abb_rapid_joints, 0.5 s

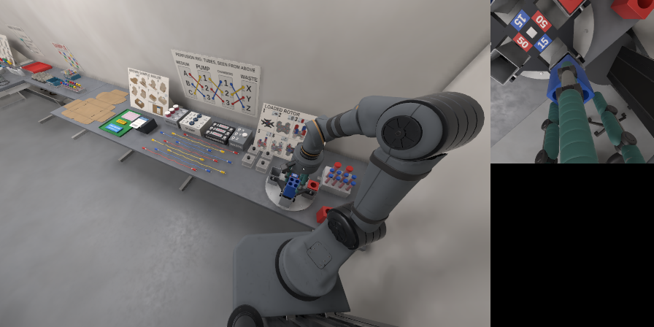R joints 59 -74 5 134 -13 46 32, 375 -71 1015, 1 0 -100, -47 -88 0, 59. Torso joints 805. Base. Camera 15 165 1632, 61 -3 -79, -5 -100 0
MoveAbsJ [58.6,-74.2,5.3,134.5,-12.6,46.2,31.9], vmax, fine, tool0;
g_MoveTo 58.8;
Set_torso [805.4];
Set_base [0.0,0.0,0.0];

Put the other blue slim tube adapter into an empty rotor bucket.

MoveAbsJ [58.3,-74.3,8.1,135.6,-11.2,42.1,33.2], vmax, fine, tool0;
g_MoveTo 50.9;
